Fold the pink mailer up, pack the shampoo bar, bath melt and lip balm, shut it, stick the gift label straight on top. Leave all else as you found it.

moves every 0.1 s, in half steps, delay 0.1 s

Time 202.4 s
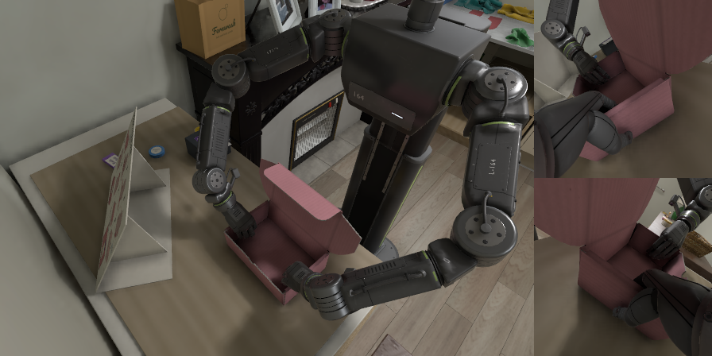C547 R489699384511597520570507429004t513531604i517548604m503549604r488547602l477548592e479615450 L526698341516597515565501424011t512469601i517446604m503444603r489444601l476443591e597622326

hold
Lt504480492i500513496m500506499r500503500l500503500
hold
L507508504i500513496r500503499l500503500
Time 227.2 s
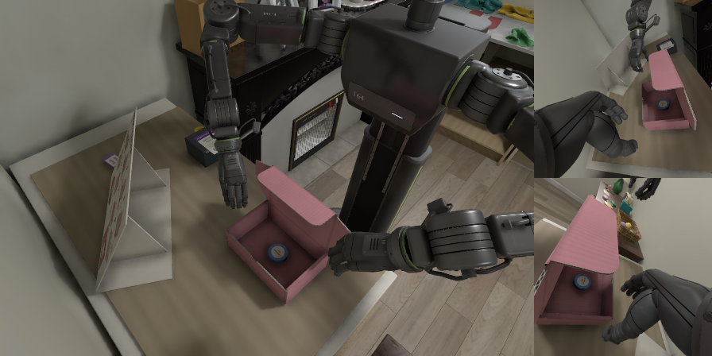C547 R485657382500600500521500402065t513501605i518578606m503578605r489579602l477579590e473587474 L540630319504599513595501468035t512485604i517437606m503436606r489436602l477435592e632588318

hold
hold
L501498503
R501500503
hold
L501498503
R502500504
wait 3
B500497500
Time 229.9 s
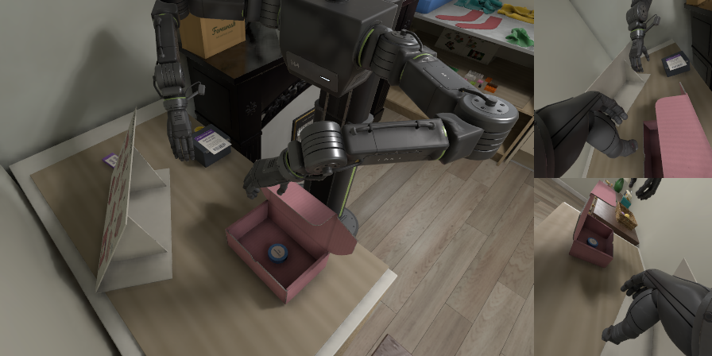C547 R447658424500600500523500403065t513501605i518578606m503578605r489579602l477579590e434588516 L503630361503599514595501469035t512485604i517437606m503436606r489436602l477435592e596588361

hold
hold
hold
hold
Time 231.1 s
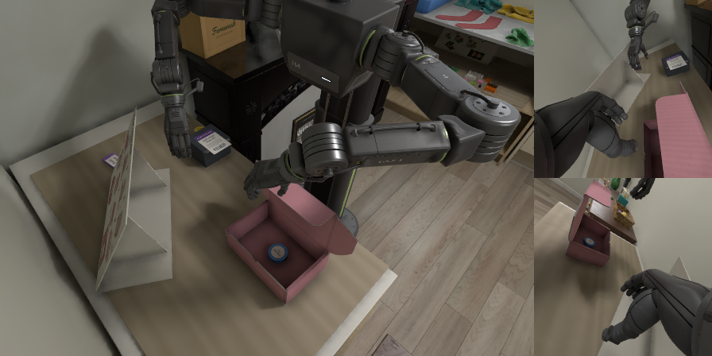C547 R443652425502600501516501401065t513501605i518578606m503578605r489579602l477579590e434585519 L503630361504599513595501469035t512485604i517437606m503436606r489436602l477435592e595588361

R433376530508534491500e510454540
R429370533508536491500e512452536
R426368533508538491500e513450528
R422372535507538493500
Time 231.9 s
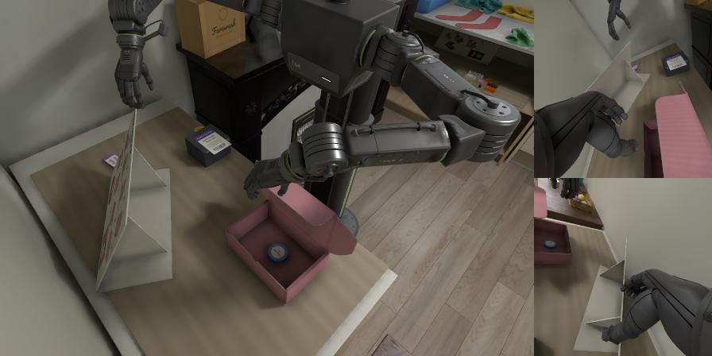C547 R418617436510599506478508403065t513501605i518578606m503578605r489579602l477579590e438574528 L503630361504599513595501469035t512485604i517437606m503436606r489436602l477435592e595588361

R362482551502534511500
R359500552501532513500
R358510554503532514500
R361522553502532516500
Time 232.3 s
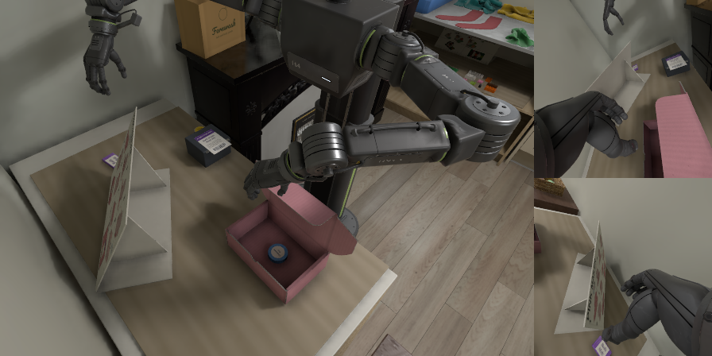C547 R397615444506600505462507408065t513501605i518578606m503578605r489579602l477579590e438574529 L503630362504599513595501469035t512485604i517437606m503436606r489436602l477435592e595588361

R372548551500532514500
R387574546499530513500
R416606538499528509500e492538490
R442628531498526506500e491544492
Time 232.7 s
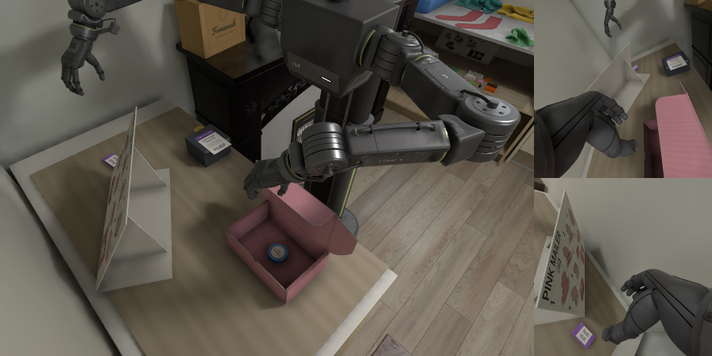C547 R377627451502600504446504416065t513501605i518578606m503578605r489579602l477579590e436579527 L503630362504599513595501469035t512485604i517437606m503436606r489436602l477435592e595588361

R465644525498522506500e491544492
R477652521498520503500
R484654518498520503500
R486654517496520502500
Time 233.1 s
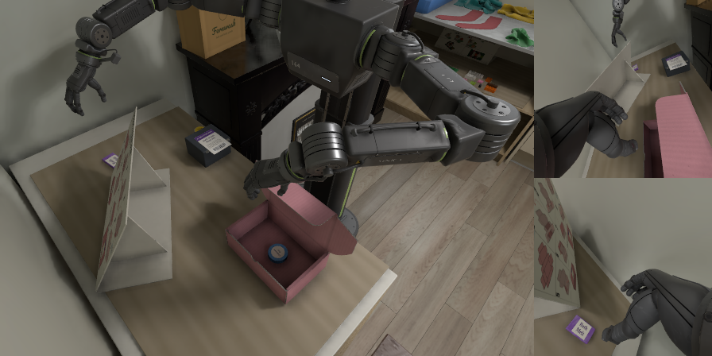C547 R373646453501600503438503422065t513501605i518578606m503578605r489579602l477579590e435586526 L503630362504599513595501469035t512485604i517437606m503436606r489436602l477435592e595588361

R489656517496520502500
R490656515496518502500e495566463
R491654513496516502500e496572455
R492650512496514502500e501576451
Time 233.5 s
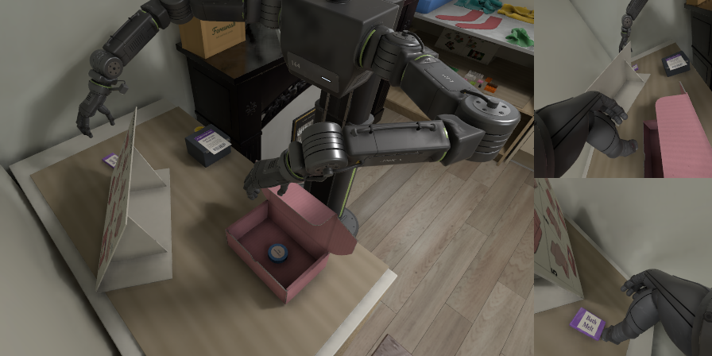C547 R371669456501600501430501429065t513501605i518578606m503578605r489579602l477579590e434596522 L503630362504599513595501469035t512485604i517437606m503436606r489436602l477435592e595588361

R496632509
R500608507
R502570504
hold
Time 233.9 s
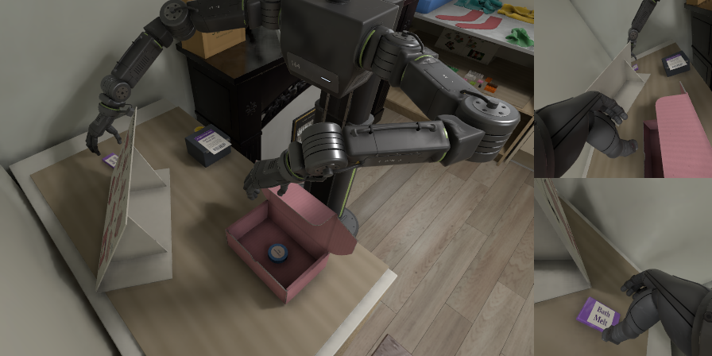C547 R370688457501600500427500432065t513501605i518578606m503578605r489579602l477579590e435606516 L502630362504599513595501469035t512485604i517437606m503436606r489436602l477435592e595588361

R503516502
hold
hold
hold
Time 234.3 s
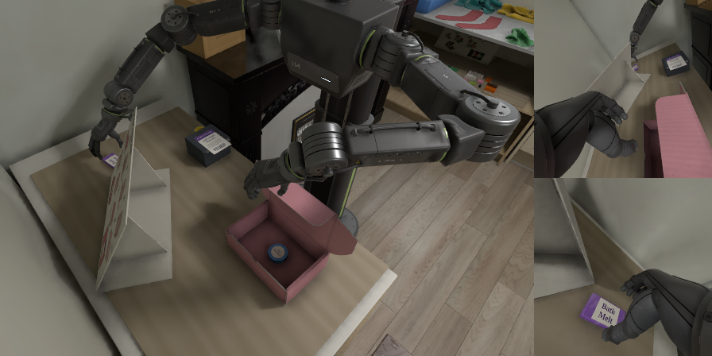C547 R370689457500600500427500432065t513501605i518578606m503578605r489579602l477579590e435608515 L503630362504599513595501469035t512485604i517437606m503436606r489436602l477435592e595588361

hold
hold
R503496499
hold
R504496498
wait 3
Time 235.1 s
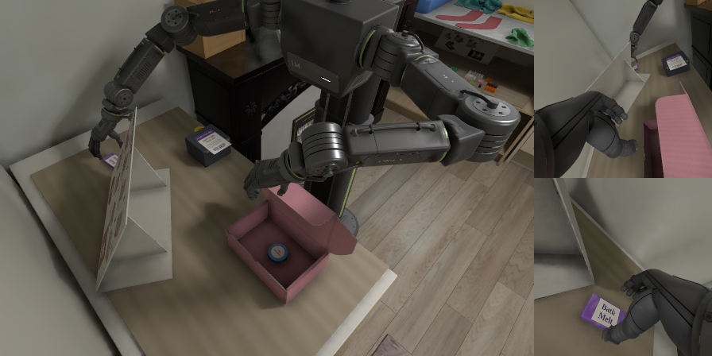C547 R370689456500600500427500432065t513501605i518578606m503578605r489579602l477579590e435607515 L503630362504599513595501469035t512485604i517437606m503436606r489436602l477435592e595588361

R503512502493500493500
R503528502485498486500
R503544502480496483500
R502550504482494484500
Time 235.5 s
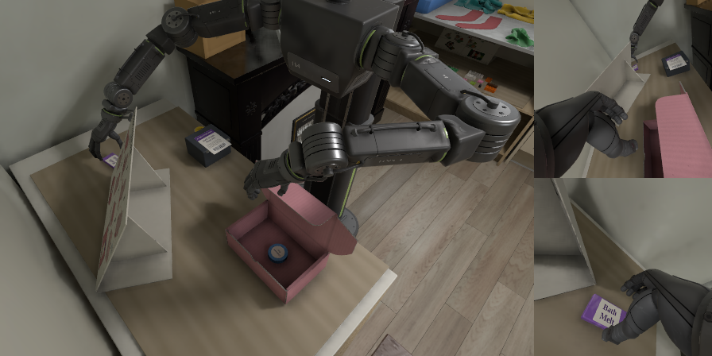C547 R370691456504600496427501431065t513501605i518578606m503578605r489579602l477579590e436613514 L503630362504599513595501469035t512485604i517437606m503436606r489436602l477435592e595588361

R502550504486496489500
R505546503
R505532503
R506518502
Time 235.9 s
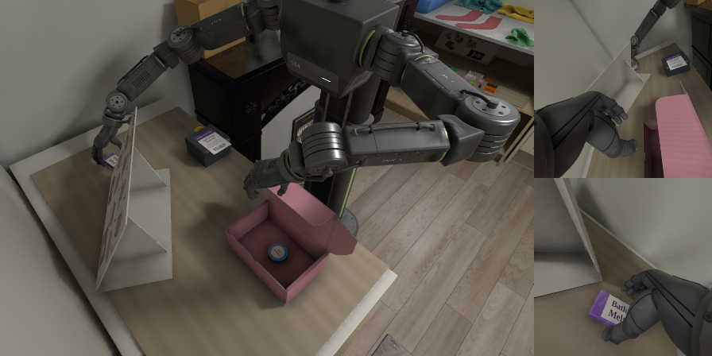C547 R370699456511599489429500430065t513501605i518578606m503578605r489579602l477579590e440623509 L503630362504599513595501469035t512485604i517437606m503436606r489436602l477435592e595588361

hold
Rt499503500i500499500m500497500r500498500l500497501
Rt499508500i500493500m500492500r500492500l500492502
Rt500512500i500490500m500488500r500489500l500488501
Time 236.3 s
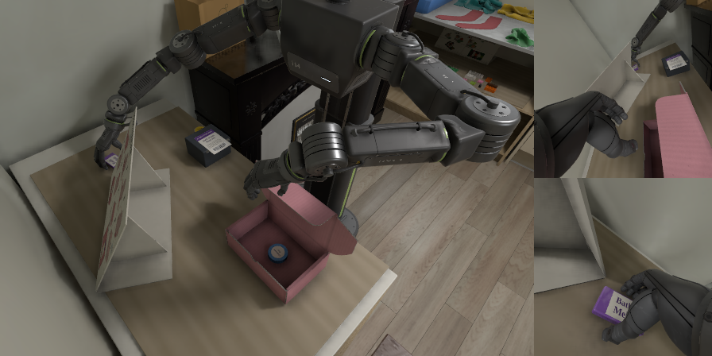C547 R371701456511599489429500430063t513502605i518577606m503577605r489578602l477577591e440624508 L503630362504599513595501469035t512485604i517437606m503436606r489436602l477435592e595588361

R503498502t500512500i500490500m500488500r500489500l500489500
Rt500511500i500490500m500488500r500488500
Rt500499500i500495500m500495500r500495500l500504499
Rt500506499i500499499m500500499r500499500l500501500
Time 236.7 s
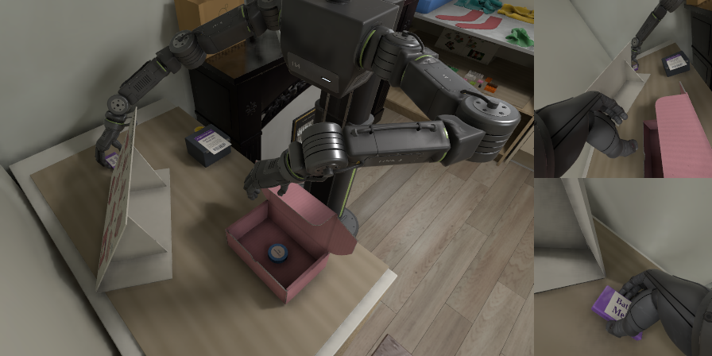C547 R371701456511599489429500430043t513510605i518565606m503565606r489565603l477565592e440624508 L503630361504599513595501469035t512485604i517437606m503436606r489436602l477435592e595588361

Rt500515498i500498499m500500499r500498499
Rt501521496i500496499m500499499l500499500
Rt500518497i499493499m500497499r500498499
Rt500519497i499489499m500493499
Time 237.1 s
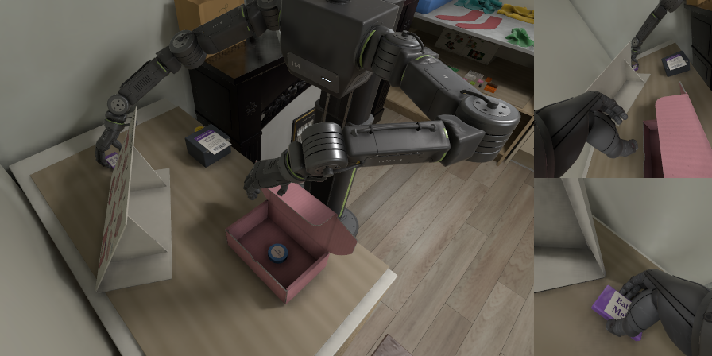C547 R371701456511599489429500430041t514513604i518567605m503567605r489566602l477566592e440624508 L503630362504599513595501469035t512485604i517437606m503436606r489436602l477435592e595588361

Rt499518497
hold
hold
R503472502
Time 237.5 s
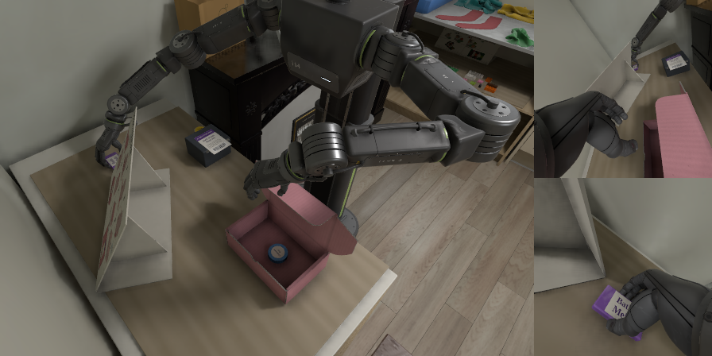C547 R371701456511599489429500430041t513513605i517566605m503566605r489566602l477567592e440624508 L503630361504599513595501469035t512485604i517437606m503436606r489436602l477435592e595588361

R503442502
R504402500
R507372500e470400564
R513354499498498499500
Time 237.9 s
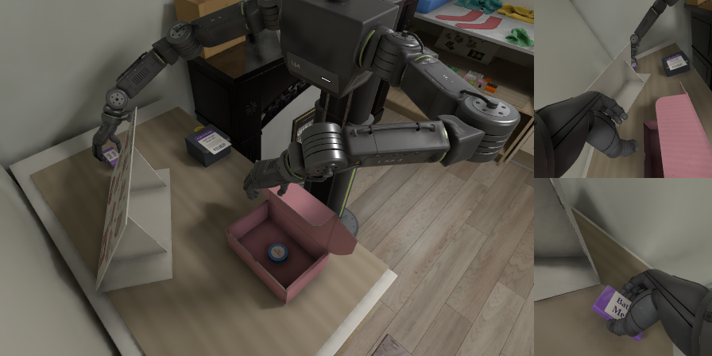C547 R370690456510599489429500430041t513513605i517566605m503566605r489566602l477567592e437614516 L502630362504599513595501469035t512485604i517437606m503436606r489436602l477435592e595588361

R518344498498496499500
R521342497499494497500
R522340495501492498500
R520338494501492498500e502424537 Le496500500
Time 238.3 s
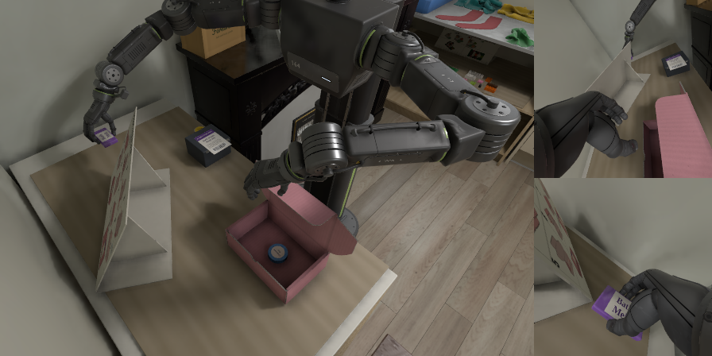C547 R373667455511599489431500428041t513513605i517566605m503566605r489566602l477567592e435599526 L503630362504599513595501469035t512485604i517437606m503436606r489436602l477435592e595588361

R520336494t499518496e503426528
R519336493500494500500
R522336492500492500500
R523338491500492500500
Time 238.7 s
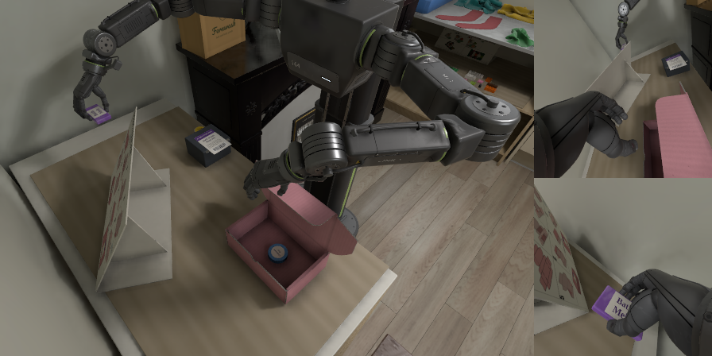C547 R375642454511599490433500426041t512512604i517566605m503566605r489566602l477567592e436589531 L503630362504599513595501469035t512485604i517437606m503436606r489436602l477435592e595588361

R531340489498488499500
R552356479499480497500e507450500
R578376467501470498500
R608412455501460498500
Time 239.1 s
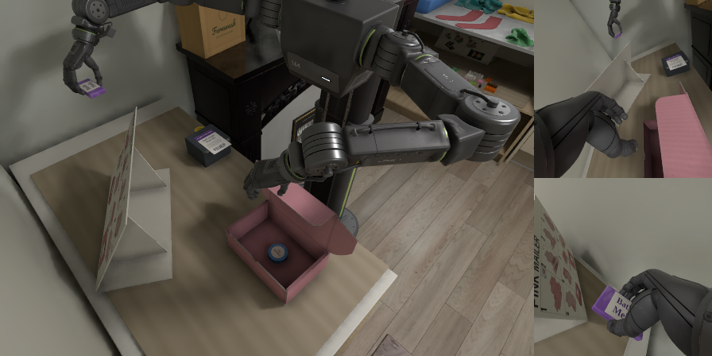C547 R381620451512599490439500420041t512512604i517566605m503566605r489566602l477567592e437582533 L503630362504599513595500469035t512485604i517437606m503436606r489436602l477435592e595588361

R627446447500452500500
R639474440500446500500
R643490438500444500500e499492490
R646502437501444498500
